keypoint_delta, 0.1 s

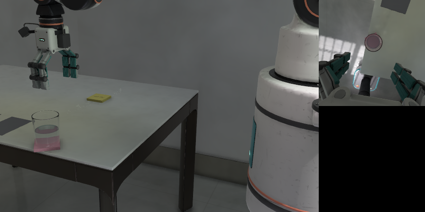R -289 288 995, 0 100 0, 39 0 92, 120. Camera 1146, 0 34 94, 100 -1 0

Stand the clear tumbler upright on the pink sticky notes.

done
